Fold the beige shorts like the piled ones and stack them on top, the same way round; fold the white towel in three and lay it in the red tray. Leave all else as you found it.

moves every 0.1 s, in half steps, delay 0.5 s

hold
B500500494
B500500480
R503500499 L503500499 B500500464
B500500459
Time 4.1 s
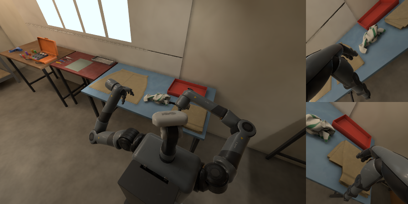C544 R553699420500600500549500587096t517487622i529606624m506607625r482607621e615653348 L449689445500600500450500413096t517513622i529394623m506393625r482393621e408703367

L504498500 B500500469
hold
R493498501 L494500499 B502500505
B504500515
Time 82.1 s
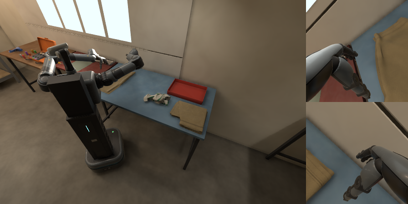C544 R457710614500600500532500595096t517487622i529606624m506607625r482607621e467645503 L358710606500600500460500408096t517513622i529395624m506393625r482393621e279645526

B500500430
B500500434
B500500438
B500500443
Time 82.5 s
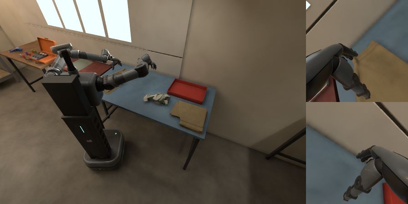C544 R494710583500600500555500584096t517487622i529606624m506607625r482607621e476645473 L397710600500600500439500421096t517513622i529395624m506393625r482393621e300645542

R499498502 B500500448
B500500453
L497500501 B500500458
R497500501 B500500463
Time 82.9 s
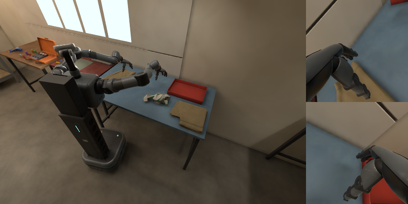C544 R520710549500600500571500570096t517487622i529606624m506607625r482607621e478645445 L428710587500600500423500436096t517513622i529395624m506393625r482393621e321645551

B500500469
B500500475
R499500502 B500500481
L497500501 B500500487
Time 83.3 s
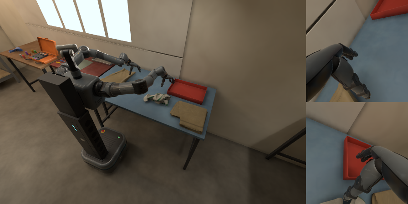C544 R534710521500600500582500557096t517487622i529606624m506607625r482607621e476645425 L449710573500600500414500449096t517513622i529395624m506393625r482393621e338646555

R498498504 L497500503 B500500494
hold
hold
hold
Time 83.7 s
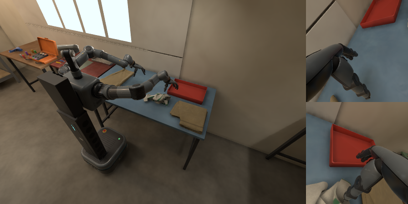C544 R540710502500600500587500549096t517487622i529606624m506607625r482607621e473645413 L461710562500600500409500458096t517513622i529395624m506393625r482393621e349646556

hold
hold
R497498503t500502501m500499500 L497500501t500497501i500501500m500501500r500502500
R485496515500496500500t499513502i499495501m500494500r501494500 L487498510t500488502i499506501m500506500r501507500
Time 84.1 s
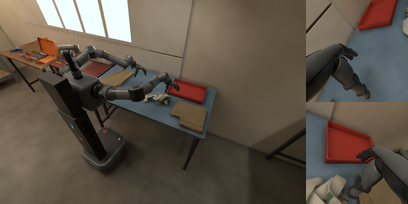C544 R541710498500600500588500547096t517487622i529606624m506607625r482607621e473646410 L463710560500600500408500460096t517513622i529395624m506393625r482393621e351646556

R469492530500492500500t499519502i499489501m500488500r501489500 L475496522500498500500t500483502i499511501m500512500r501512500
R452488551500488500500t500516501i499488501m500488500r501488500 L463494536t500485501i499510500m500511500r501513500
R438486567500486500500t500511500i499488500m500488500r501489500 L450494546500498500500t500490500m500511500r501513500
R432488573500484500500t500510500i499489500m500488500r501488500 L446492549500498500500t500490500i499506499m500511500r501513500e451490518
R430488572500482500500t500513500i499489500m500488500r501488500 L448494550500498500500t500488500i499509500m500511500r501513500e452488514
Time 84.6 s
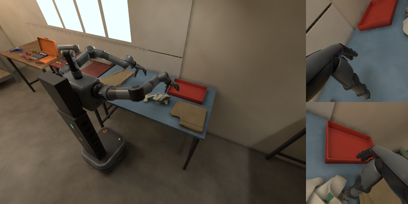C544 R541710499500600500588500547096t517487622i529606624m506607625r482607621e473646410 L463710560500600500408500460096t517512622i529395624m506393625r482393621e351646556

R433490569500482500500t500506500i499489500m500488500r501488500 L452494547500498500500t500489500i499510500m500512500r501512500
R433492569500484500500t500504500i499490500m500489500r501489500 L452496547500496500500t500497500i499510500m500512500r500505500
R432494573500482500500t500502500i500495500m500495500r500495500 L451498548t500499500i499509500m500505500r500505500
R432494573500482500500i500496500m500496500r500496500 L451498548499498502500t500498500i500505500m500505500
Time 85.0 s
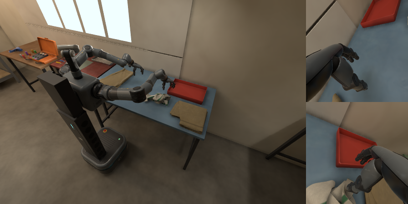C544 R531708509500600500584500554071t517506624i528592625m506593625r483594621e475650412 L455709567500600500409500459071t517495624i528409625m506405625r483408621e343645560

R432494573502482501500t500503500 L453498547499496502500i500503500
R432496571502482501500t500503499i500496499m500498499 L454498546t500499499i500503499m500503499e462496503
R432498571500482500500t500501500i500499500m500499500 L454498546500498500500t500493499i500505499m500504499e464494502
R432498573500482500500 L456498546500496500500t500499500i500500499m500501500
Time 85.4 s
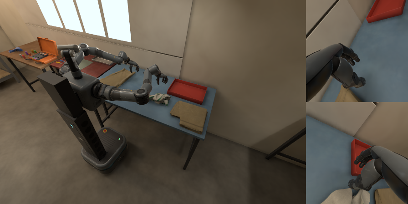C544 R516706524500600500577500564047t517515624i526579625m506579625r485579621e480661419 L444708578500600500410500457048t517483624i527419625m506420625r485422621e332643563

R432498573500480500500 L459500545i500498500
R432500573500480500500 L461500544500496500500
R432500573502480501500 L464500543m500499500
R432500571502480501500e488512569 L464500543500498500500
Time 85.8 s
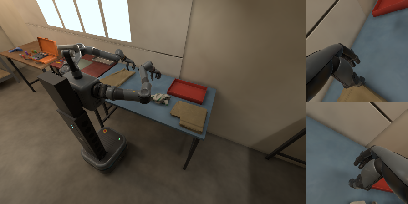C544 R501705541500600500567500574040t517518624i526575625m506575624r485576621e483670432 L434708588500600500411500455041t517482624i526425625m506425625r485425621e323643564

R432502571502480501500e484506572 L467502540500498500500
R432504571501480498500e481504570 L467504540
R432508571501480498500 L469508541502498501500
R434512572502480501500 L469512541e491502501
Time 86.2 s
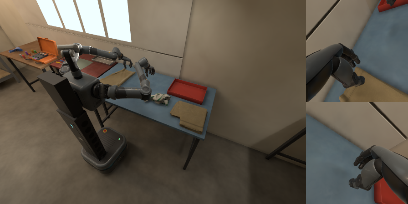C544 R486705557500600499555500583040t517518624i526575625m506574625r485575621e483677448 L424707598500600500412500453038t517480624i526425624m506426625r485425621e316644565

R434518572502480501500 L469516541500498500500
R435520570502480501500 L472516540500498500500
R436522568502480501500 L473520538500498500500
R436526568502478501500 L475522537500498500500
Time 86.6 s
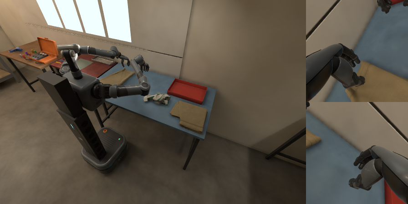C544 R471705573500600499542500591040t517518624i526574625m506574625r485575621e479679464 L417708607500600500412500452039t517481624i526425624m506425625r485425621e312645565

R436530568501478498500 L478524536500498500500
R438530569503480499500 L478528536500498500500
R438532569502480501500 L480528535500496500500
R441534566502478501500 L483530534
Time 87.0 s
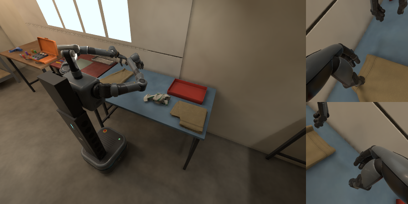C544 R457709589500600500527500596040t517518624i526574625m506574625r485575621e472680480 L410711617500600500413500450039t517481624i526425624m506425625r485425621e309647565

R451530553502482501500 L488524528
R469522537503488499500 L492518518
R486510518 L497508507
hold
